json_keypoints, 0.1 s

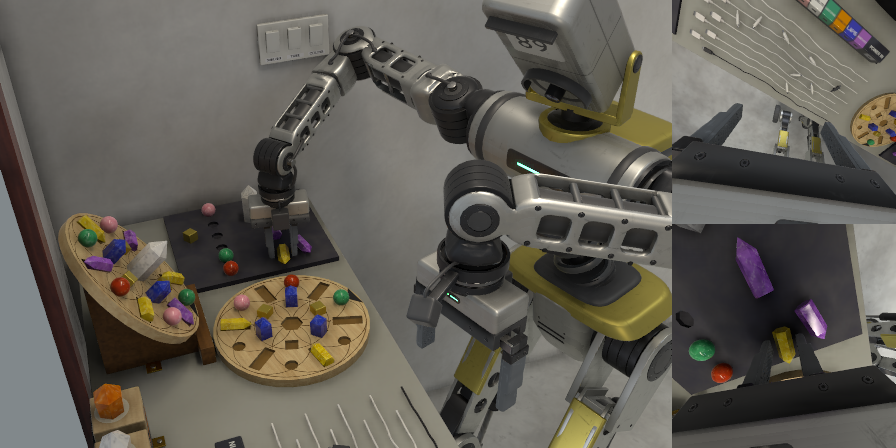R 289 -447 831, -1 -1 -100, -88 48 0, 33. L 470 210 1130, 0 0 -100, 0 -100 0, 110. Base. Camera 931 624 1728, -49 -67 -56, -80 60 -3
{"right": {"points": [290.1, -445.8, 950.5, 312.5, -459.3, 830.4, 265.8, -433.8, 830.6]}, "left": {"points": [469.9, 210.4, 1249.6, 470.0, 145.3, 1129.6, 469.8, 275.3, 1129.5]}, "base": [0.0, 0.0, 0.000]}

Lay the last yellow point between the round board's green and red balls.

{"right": {"points": [290.1, -446.0, 950.5, 298.0, -451.7, 830.5, 280.3, -442.0, 830.6]}}
